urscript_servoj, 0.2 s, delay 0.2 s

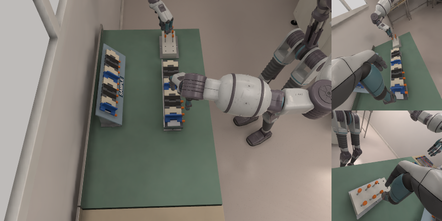R joints 85 63 -84 83 121 -77 -90, 638 -399 140, 1 0 -100, -20 98 0, 8, tips 22 38 153, 24 78 154, 9 55 93. L joints 92 34 -75 68 111 -77 -61, 801 126 268, 0 0 -100, 3 100 0, 94, tips 21 0 153, 30 -115 155, 6 -115 155. Torso joints 548. Base. Camera 1166 728 1282, -23 -47 -85, -91 42 1
servoj([1.4753, 1.1009, -1.4577, 1.4445, 2.1125, -1.3449, -1.5638]) # right
rq_move(237) # right
set_thumb([0.022, 0.038, 0.153]) # right
set_index([0.024, 0.078, 0.154]) # right
set_middle([0.009, 0.055, 0.093]) # right
servoj([1.6124, 0.5875, -1.3124, 1.1832, 1.9386, -1.3426, -1.0671]) # left
rq_move(53) # left
set_thumb([0.021, 0.000, 0.153]) # left
set_index([0.030, -0.115, 0.155]) # left
set_middle([0.006, -0.115, 0.155]) # left
set_torso([0.548])
set_base([0.000, 0.000, 0.0000])

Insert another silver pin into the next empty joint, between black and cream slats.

servoj([1.4480, 1.0856, -1.4572, 1.4231, 2.1112, -1.3379, -1.5880]) # right
rq_move(235) # right
set_thumb([0.022, 0.037, 0.153]) # right
set_index([0.023, 0.079, 0.155]) # right
set_middle([0.009, 0.054, 0.093]) # right
servoj([1.6124, 0.5864, -1.3124, 1.1808, 1.9386, -1.3431, -1.0682]) # left
rq_move(52) # left
set_middle([0.006, -0.116, 0.155]) # left
set_base([0.000, 0.000, -0.0001])
